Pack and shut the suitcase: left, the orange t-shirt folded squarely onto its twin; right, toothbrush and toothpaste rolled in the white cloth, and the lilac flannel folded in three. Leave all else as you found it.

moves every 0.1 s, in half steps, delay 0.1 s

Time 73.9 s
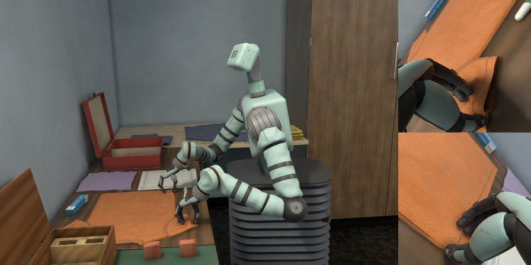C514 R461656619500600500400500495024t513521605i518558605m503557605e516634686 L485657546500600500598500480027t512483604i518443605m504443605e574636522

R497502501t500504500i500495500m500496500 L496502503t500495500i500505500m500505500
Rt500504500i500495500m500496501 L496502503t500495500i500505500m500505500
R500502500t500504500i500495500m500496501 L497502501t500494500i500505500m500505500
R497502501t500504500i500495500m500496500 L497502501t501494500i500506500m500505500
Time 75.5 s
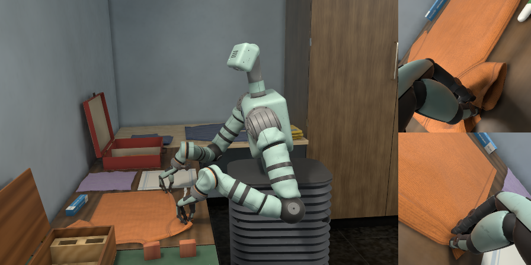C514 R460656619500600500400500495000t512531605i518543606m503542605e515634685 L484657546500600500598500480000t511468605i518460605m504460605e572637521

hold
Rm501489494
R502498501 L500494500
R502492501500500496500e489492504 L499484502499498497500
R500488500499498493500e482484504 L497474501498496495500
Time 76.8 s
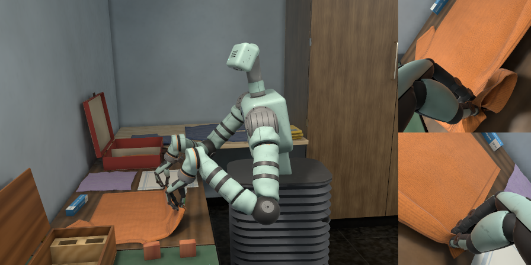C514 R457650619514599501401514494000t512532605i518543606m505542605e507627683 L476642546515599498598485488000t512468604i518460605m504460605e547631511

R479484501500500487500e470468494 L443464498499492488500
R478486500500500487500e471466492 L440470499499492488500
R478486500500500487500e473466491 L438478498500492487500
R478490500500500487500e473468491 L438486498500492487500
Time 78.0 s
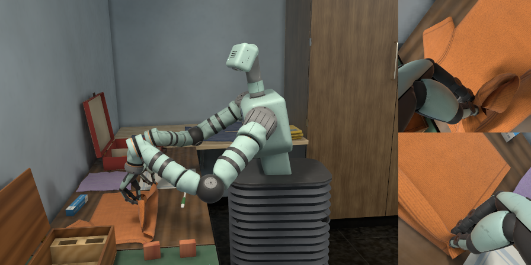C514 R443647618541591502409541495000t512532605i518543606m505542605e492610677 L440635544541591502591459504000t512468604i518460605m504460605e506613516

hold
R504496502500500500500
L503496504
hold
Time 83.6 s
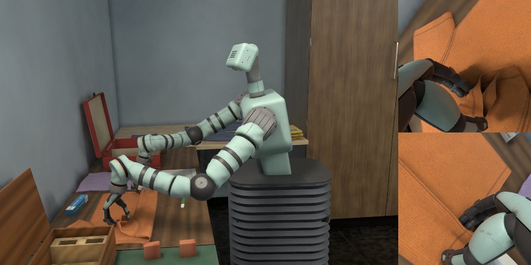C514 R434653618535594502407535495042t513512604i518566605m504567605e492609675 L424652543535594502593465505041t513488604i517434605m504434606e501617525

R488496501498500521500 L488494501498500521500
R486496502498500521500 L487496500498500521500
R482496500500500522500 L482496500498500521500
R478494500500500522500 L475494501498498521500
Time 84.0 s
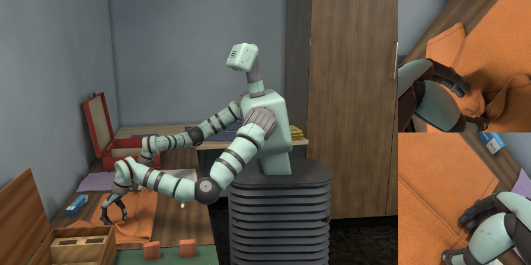C514 R431653618520598501402520495042t513512604i518566605m504567605e493610677 L420652543520598501598480505041t513488604i517434605m504434606e504619523

R473494500498500521500 L469494500498500521500
R470496501498500521500 L467494499498500521500
R470492501499500520500 L470490501499500520500
R475484501499500515500 L475484501499500515500
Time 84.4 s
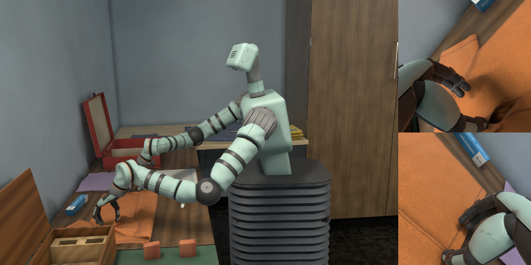C514 R424653617505600501400505494042t513512604i518566605m504567605e493610677 L413652542506600500600494506041t513488604i517434605m504434606e504619524

R479476501498500513500 L479478501500500513500
R481470502497500510500 L483470503499500511500
R484466501499500506500 L486466502498500508500
R487466500499500506500 L487468503499500506500
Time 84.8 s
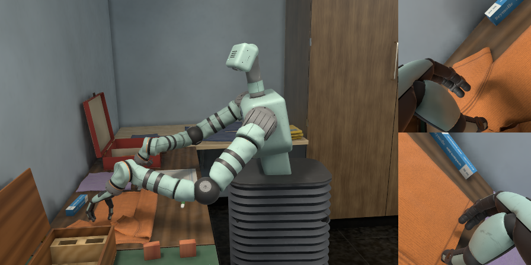C514 R418648617496600500400496494042t513512604i518566605m504567605e492608677 L407648542496600499600504506041t513488604i517434605m504434606e503618525

R491470500499500506500 L492472503500500504500
R495478502 L495478502500500504500
R497486501 L499484502
hold
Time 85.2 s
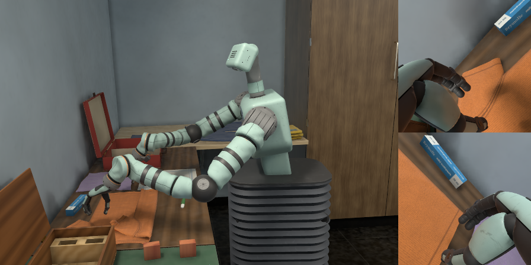C514 R416643617492600499400492494042t513512604i518566605m504567605e490606677 L405643542492600499600508506041t513488604i517434605m504434606e501616525

hold
R503496504
hold
L501496503
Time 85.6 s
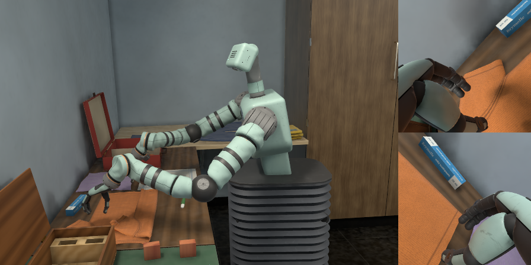C514 R415642617492600499400492494042t513512604i518566605m504567605e490605677 L405642542492600499599508506041t513488604i517434605m504434606e501616525

R504498504 L502496505 B500501500
R504498509 L503496508 B500502501
R504496511 L504496511 B501504501
R504496513e498496513 L504496515 B501505501
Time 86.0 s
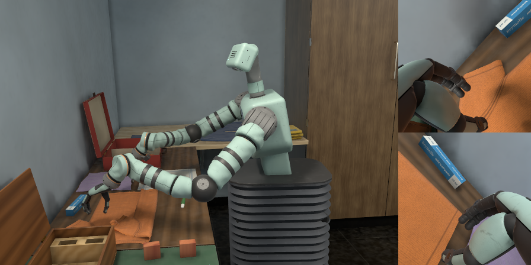C514 R415642617492600499400492494042t513512604i518566605m504567605e490606677 L405642543492600499599508506041t513488604i517434605m504434606e501617524

R505496516 L503498517 B501506502
R506496519500502500500 L504496520500502500500 B501506503
R507496521 L504494522 B502507503
R507496526 L504496527 B502509502
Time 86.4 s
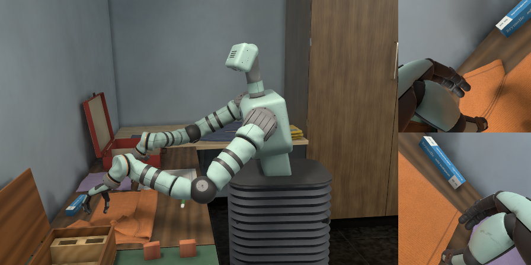C514 R415642617492600499400492494042t513512604i518566605m504567605e489606678 L405642543492600499599508506041t513488604i517434605m504434606e500617522

R506498528500502500500 L504496529 B502510503
R508498529 L504496529500502500500 B502511504
R508496533 L504496531 B502511504
R510496534500502500500 L504496536500502500500 B502512503
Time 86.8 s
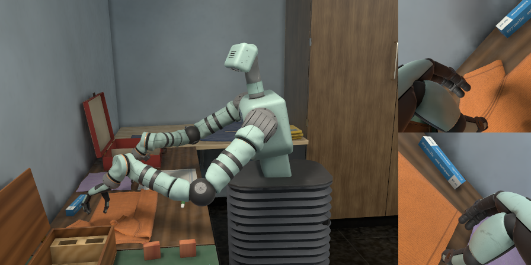C514 R415642617492600499401492494042t513512604i518566605m504567605e489608678 L404642543492600499599508506041t513488604i517434605m504434606e499618520

R508496538 L503496538 B503513504
R510498538500502500500 L505496538500502500500 B503514505
R508498538 L505498538 B502514505
R509496540500502500500 L504496540502502501500 B502515504
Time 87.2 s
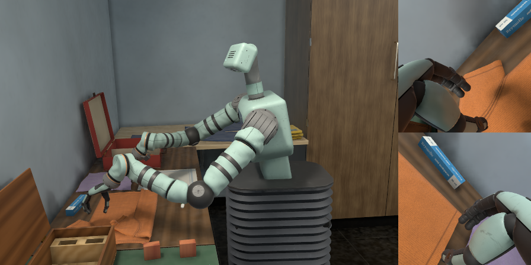C514 R415642617492600499401492494042t513512604i518566605m504567605e489610678 L404642543492600499599508506041t513488604i517434605m504434606e498619518

R512494542 L505494543 B503515504
R511498541500502500500e509498536 L505496543500502500500 B503516505
R507498544 L504498545 B503516506
R510496543500502500500 L504498545500502500500 B503516505
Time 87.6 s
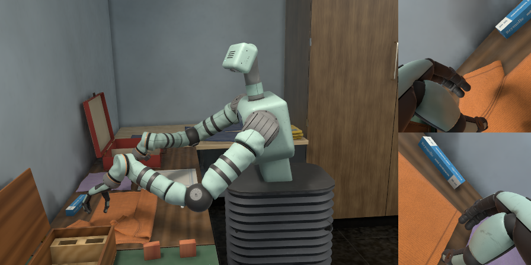C514 R415642617491600499401491494042t513512604i518566605m504567605e489610678 L405642543492600499599508506041t513488604i517434605m504434606e497620515

R512496544 L504496545499504502500 B503516505
R511496546500502500500 L506494546 B503516505
R512498544500504500500 L506496546500502500500 B503516505
R510498543 L504498545 B503516505
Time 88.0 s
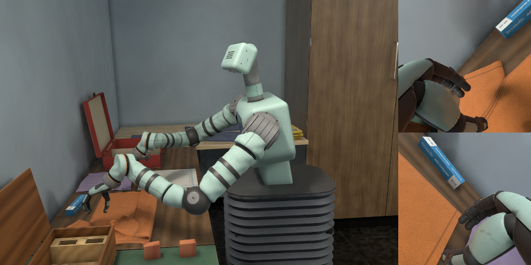C514 R416642618491600499401491495042t513512604i518566605m504567605e489611677 L405642543491600499599509506041t513488604i517434605m504434606e494621511

R510498543 L505498543500502500500 B503516505
R510496543501502498500 L505496543 B503516505
R511496541 L503496542500502500500 B503516505
R510496538502502501500 L504496540 B503515505
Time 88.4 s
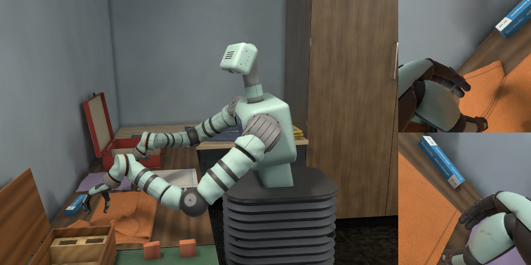C514 R415642618492600499400492494042t513512604i518566605m504567605e491611676 L404642543492600499599509506041t513488604i517434605m504434606e493622508

R508496538 L505496538500502500500 B503514505
R508498538500502500500 L505496538 B503514505
R509496536 L504496536500502500500 B503513504
R508496533500502500500 L503496533 B502512504
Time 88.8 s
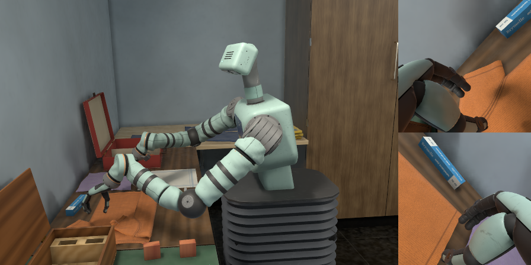C514 R415642617492600499401492494042t513512604i518566605m504567605e491610675 L404642543492600499599508506041t513488604i517434605m504434606e492622507

R507496530500502500500 L504496531500502500500 B502512504
R508496529500502500500 L505496530 B502511503
R508498524e509490518 L505498525502502501500 B502510503
R506498523500502500500 L504498524 B502509503
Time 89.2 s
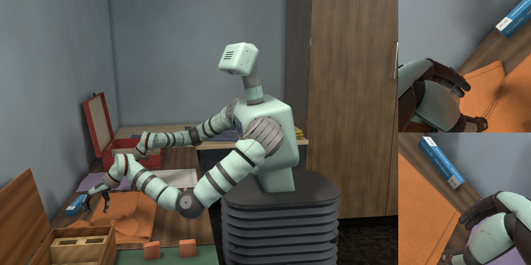C514 R415642617492600499401492494042t513512604i518566605m504567605e493608674 L404642543492600499599508506041t513488604i517434605m504434606e491621504

R507496521 L503496521 B502508503
R506496519 L503496517 B501507502
R504496515 L504496515500502500500 B501506502
R505496512 L504496513 B501505502
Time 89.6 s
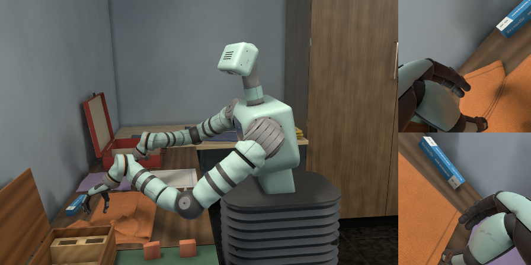C514 R415642617492600499401492494042t513512604i518566605m504567605e494607674 L404642543492600499599508506041t513488604i517434605m504434606e490621503

R504496509 L504498509 B501504501
R502496505500502500500 L503498504
R503498504 L501496503 B500501500
hold
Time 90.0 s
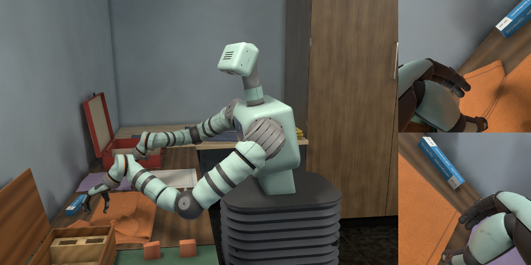C514 R415642617492600499400492495042t513512604i518566605m504567605e494607673 L404642543492600499599508506041t513488604i517434605m504434606e490621503

hold
hold
hold
R501494498 L503494499
R503492499e493508501 L503492499e493512501
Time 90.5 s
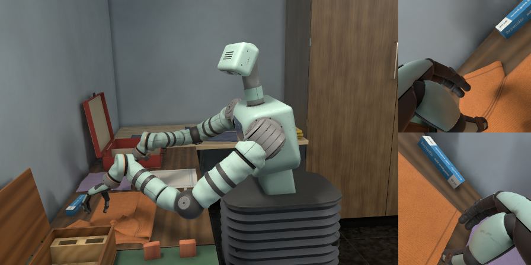C514 R415642618492600499400492495042t513512604i518566605m504567605e494607673 L404642543492600499599508506041t513488604i517434605m504434606e490621503

Re488516505 Le487524503
Re483522507 Le483534503
Re481522506 Le481536506
Re481524506 Le481538506
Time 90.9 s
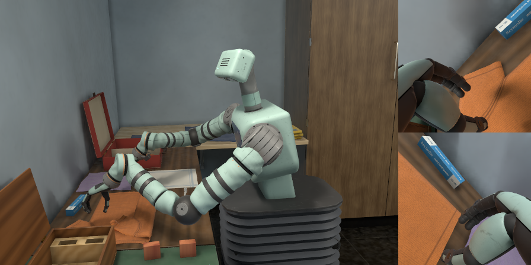C514 R415642618492600499400492495042t513512604i518566605m504567605e492610675 L404642543492600499599508506041t513488604i517434605m504434606e488626503

R504494497e481520506 L503494499e483534507
R504496497e485518504 L503496499e485528508
Re488514501 L503498499e488520505
R501496498 Le492508503
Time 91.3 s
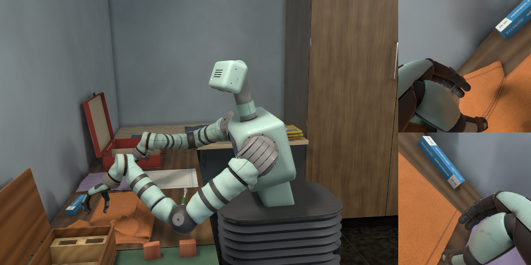C514 R415642618492600499401491495042t513512604i518566605m504567605e489615677 L404642543492600499599508506041t513488604i517434605m504434606e484635505

hold
hold
hold
hold
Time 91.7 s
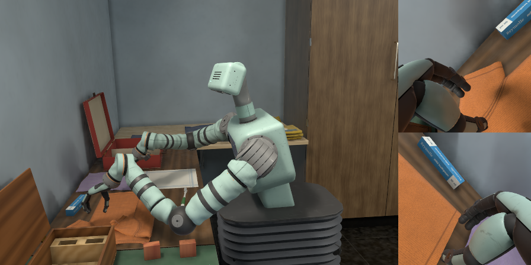C514 R415642618492600499400491495042t513512604i518566605m504567605e488615677 L404642543491600499599509506041t513488604i517434605m504434606e484635506

hold
L503498499e490484475
L503496499e476464445
Le472448432
Le471438434
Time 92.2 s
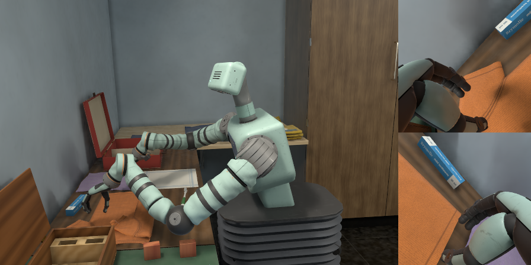C514 R415642618492600499400492495042t513512604i518566605m504567605e488615677 L404642543491600499599509506041t513488604i517434605m504434606e480629496

R503496499 L503496499e470428440
Le472422448
Le476416459
Le480418470
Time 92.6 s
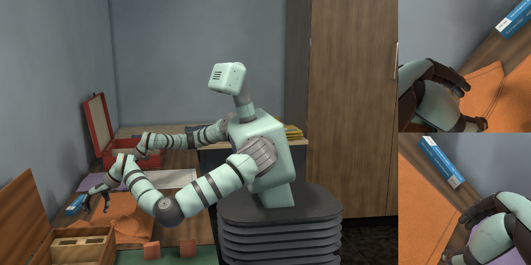C514 R415642618492600499400492495042t513512604i518566605m504567605e488615677 L404642543491600499599509506041t513488604i517434605m504434606e474612484

L502496496e488448485
Le496482496
hold
L503498499
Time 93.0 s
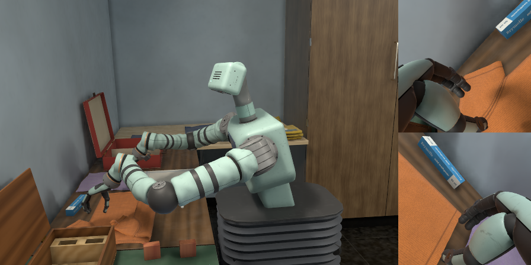C514 R415642618492600499400492495042t513512604i518566605m504567605e488615677 L404642543491600499599509506041t513488604i517434605m504434606e473605482

hold
R496496498 L496498498
R482498495501500498500 L479498496501500498500
R465502494500500496500 L463500493500500496500
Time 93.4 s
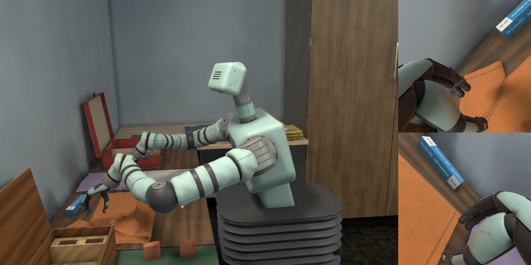C514 R413642617492600499400492495042t513512604i518566605m504567605e487615675 L402642543492600499600508506041t513488604i517434605m504434606e472605483

R453506492500498496500 L449506490500500496500
R448510492501498494500 L440512490501500494500
R449518490501500494500 L438518489501500494500
R454524490500500496500 L445522490503500495500
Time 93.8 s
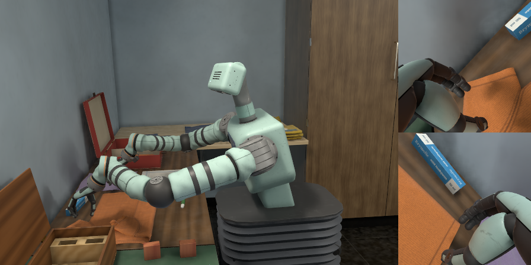C514 R403645616497600500400497494042t513512604i518566605m504567605e482615670 L391645541497600499600503506041t513488604i517434605m504434606e470604489

R463528493500500496500 L454528490502500496500
R473528495 L463530493
R484528496 L476530495
R492522498 L488524496
